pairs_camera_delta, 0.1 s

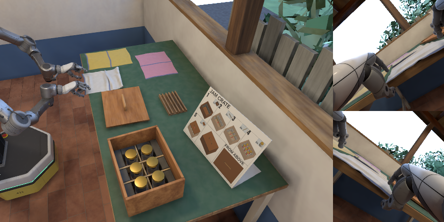R -544 -129 1648, 62 39 68, 71 -66 -26, 33, tips 13 17 134, 16 85 135, 7 47 81, -11 44 72. L -612 -264 1789, 62 39 68, -70 66 27, 32, tips 14 -22 133, 16 -92 136, 7 -47 79, -11 -44 70. Base. Camera 1046, 2 -73 -68

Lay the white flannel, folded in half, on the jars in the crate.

R: position x=+3 y=-3 z=-1 rotation rx=+0.0 ry=+0.1 rz=+0.0 grip=-4 thumb thumb_x=+1 thumb_y=+3 thumb_z=+0 index index_x=+0 index_y=-5 index_z=+0 middle middle_x=+0 middle_y=+0 middle_z=+0 ring ring_x=+0 ring_y=-1 ring_z=+0 | L: position x=+3 y=-3 z=-1 rotation rx=+0.0 ry=-0.1 rz=+0.0 grip=+4 thumb thumb_x=+0 thumb_y=+1 thumb_z=+1 index index_x=+0 index_y=-2 index_z=-1 middle middle_x=+0 middle_y=+0 middle_z=+1 ring ring_x=+0 ring_y=+1 ring_z=+2 | base forward=+0 left=+0 turn_left=+0.0
